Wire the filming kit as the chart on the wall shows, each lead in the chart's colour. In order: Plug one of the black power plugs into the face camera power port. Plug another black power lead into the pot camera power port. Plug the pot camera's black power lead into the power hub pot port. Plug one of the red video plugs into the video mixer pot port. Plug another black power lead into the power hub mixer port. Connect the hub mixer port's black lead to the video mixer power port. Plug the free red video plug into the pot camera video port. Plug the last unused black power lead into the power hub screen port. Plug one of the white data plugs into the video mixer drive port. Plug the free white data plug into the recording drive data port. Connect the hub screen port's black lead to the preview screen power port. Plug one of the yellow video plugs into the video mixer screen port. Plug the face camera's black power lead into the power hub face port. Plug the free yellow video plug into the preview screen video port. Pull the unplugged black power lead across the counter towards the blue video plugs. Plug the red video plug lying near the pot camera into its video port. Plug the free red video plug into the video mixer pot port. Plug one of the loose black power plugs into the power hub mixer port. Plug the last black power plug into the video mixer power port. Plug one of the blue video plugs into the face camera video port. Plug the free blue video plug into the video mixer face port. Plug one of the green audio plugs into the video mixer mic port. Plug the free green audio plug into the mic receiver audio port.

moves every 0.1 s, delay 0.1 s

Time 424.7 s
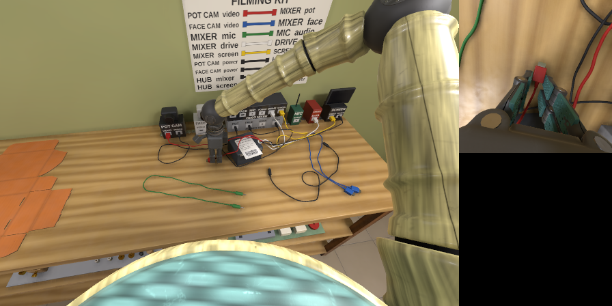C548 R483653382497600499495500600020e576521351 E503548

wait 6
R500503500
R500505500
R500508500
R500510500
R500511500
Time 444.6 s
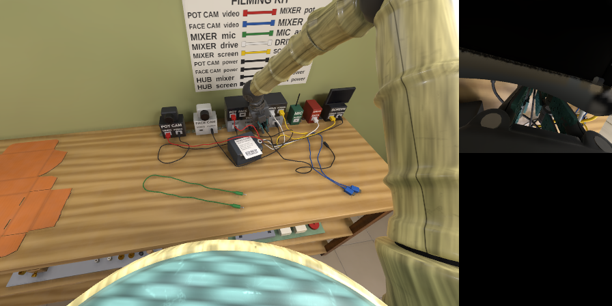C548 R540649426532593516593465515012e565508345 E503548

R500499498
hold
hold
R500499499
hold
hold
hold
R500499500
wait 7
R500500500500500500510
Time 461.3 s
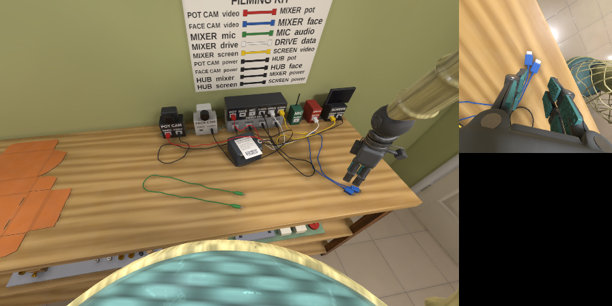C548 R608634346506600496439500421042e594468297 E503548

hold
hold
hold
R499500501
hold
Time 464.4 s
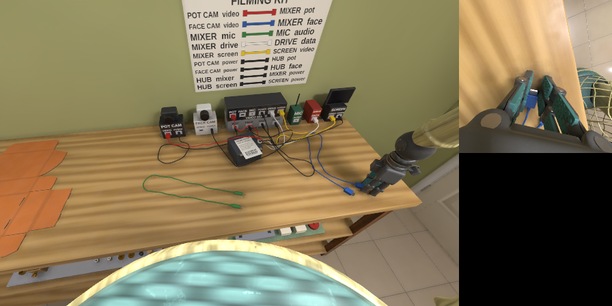C548 R635655346500600500454500411020e626487298 E503548

hold
hold
hold
R500499500500500500518
hold
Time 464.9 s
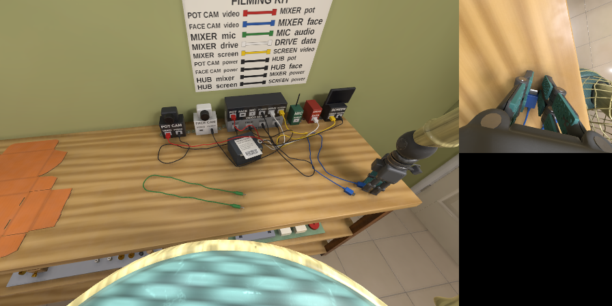C548 R635655347500600500454500411020e627487298 E503548

hold
R499500500
hold
R500498500
R499497501
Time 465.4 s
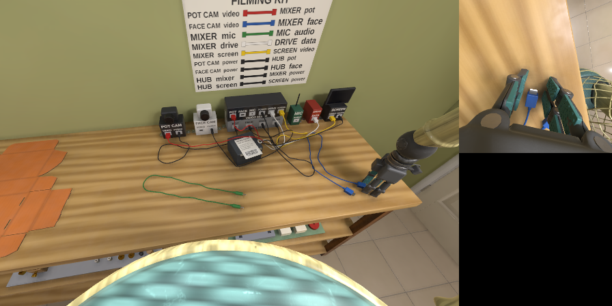C548 R635655347500600500454500411038e627487298 E503548

R493497503499500499500
R487498506499500497500
R483499508499500497500e477496518
R483499509498500497500e479498516
R484498508498500497500e478498516
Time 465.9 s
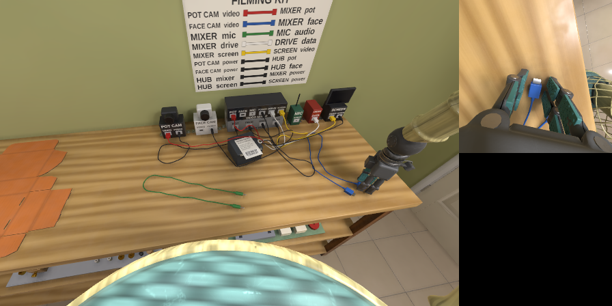C548 R629654350504600498454500411038e618485305 E503548

R485499507499500498500e478498516
R487502506499500498500e482500514
R491504505e488502511
R496503502
hold
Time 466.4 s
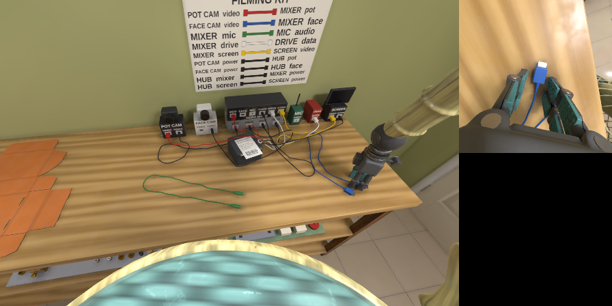C548 R624655353507600496454500411038e609486312 E503548

hold
R500500500500500500462
hold
hold
hold
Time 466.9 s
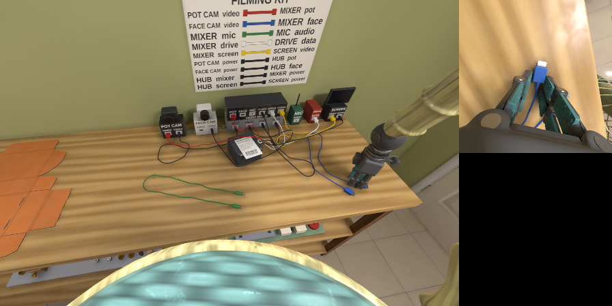C548 R623655353507600496454500411020e609486311 E503548

hold
hold
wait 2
R496488501500499499500
R490475502500497499500
R475467504500491500500
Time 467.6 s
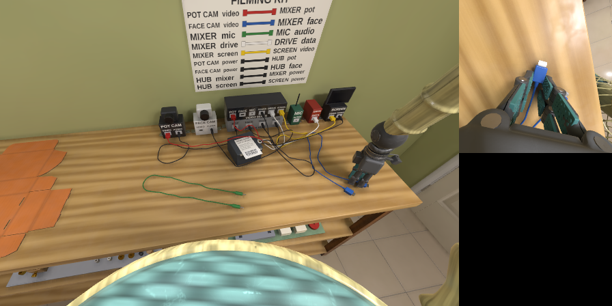C548 R621650353508600496456500410020e606482308 E503548

R463465505500486500500e485476479
R457466507500483500500
R455469507499482501500
R453472507499481501500
R451473506500480500500e486485484
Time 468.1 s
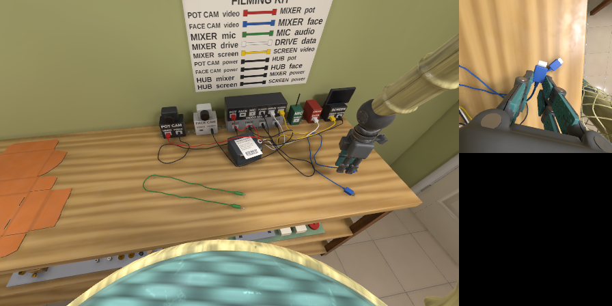C548 R599633357508600499486500401020e596470299 E503548

R449476505500481500500e488487487
R448480504500481501500e486490491
R447485503499481501500e485493496
R446489502500481501500e485495499
R445493501500482501500e484497503
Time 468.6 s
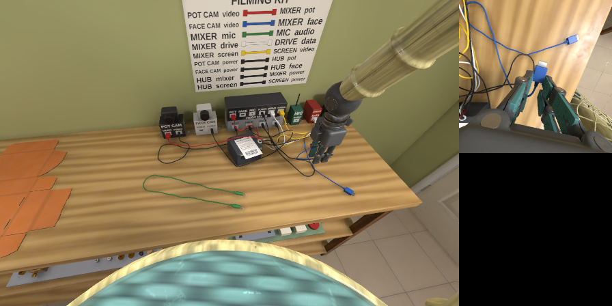C548 R571623359509600502522500402020e586464295 E503548

R444496500500482501500e482499506
R444499500500482501500e480501509
R444500499500483501500e479502511
R444502499499483501500e479503513
R444503501499483501500e478505514
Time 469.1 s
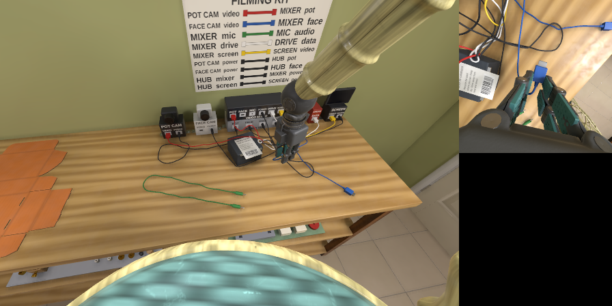C548 R541622358508600504553499415020e572464300 E503548

R444503503500483501500e479507515
R445503505500483501500
R444504507500482501500
R444503509500482501500e480512520
R445503512500483501500e483515522
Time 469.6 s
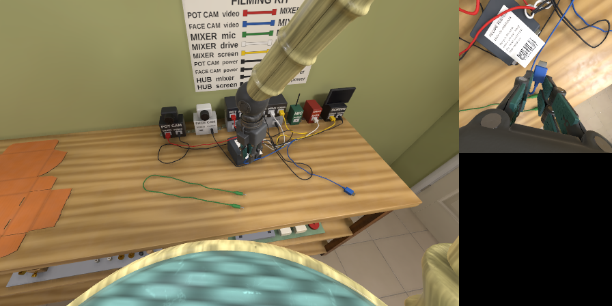C548 R511624361506600506578499437020e559468309 E503548

R447504515500483501500e483517523
R448504518500483501500
R449504521500482501500
R452503527500481501500e489525528
R458503534500481501500e495529530
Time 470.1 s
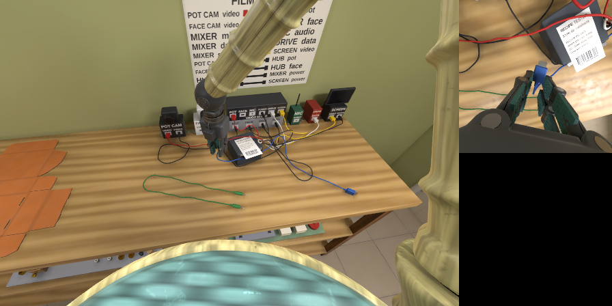C548 R483625371504600507594499466020e549479322 E503548

R471502543500481501500e503531531
R481501550500480501500e509533531
R486503553501480501500e509536531
R486508552501480500500e505539530
R488520546501483500500e498540529
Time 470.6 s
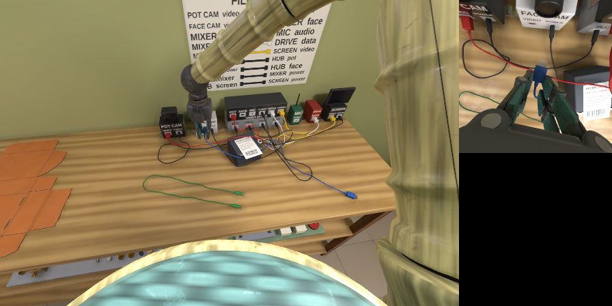C548 R471627397500600507600499503020e552498339 E503548

R489532538501486500500e493541527
R494540523501492500500
R497540510501497501500
R499533503
R500523501
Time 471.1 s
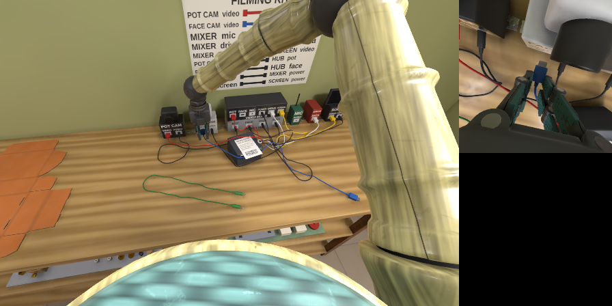C548 R468646408499600507599500517020e547515349 E503548

R500512500
hold
hold
hold
hold
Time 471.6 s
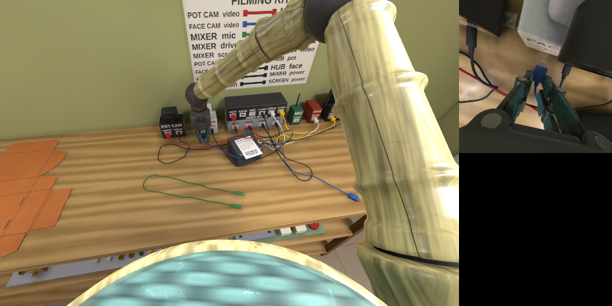C548 R468649408499600507599500517020e546516350 E503548

R497501500e500502501
R494501499e498503501
R493501501e496503501
R494500503e496503501
R497500504e498502501
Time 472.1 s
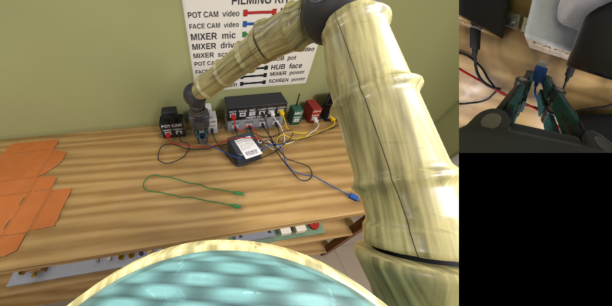C548 R466649408499600507599500517020e545518350 E503548

R499500504e500502501
R499500503e500502501
Re500501500
hold
hold
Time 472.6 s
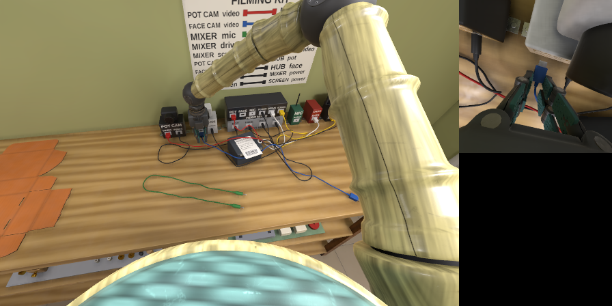C548 R465649410499600507599500516020e545518351 E503548

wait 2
R500499502
R500498503
R499499504
R499500504
R499500504
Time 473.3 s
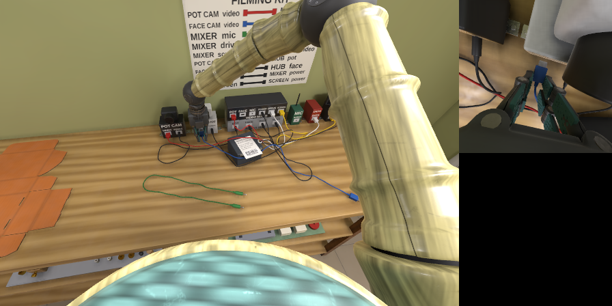C548 R465649411499600507599500516020e545519351 E503548

R499500504
R499500505
R499499506501500500500
R499499506
R499499507
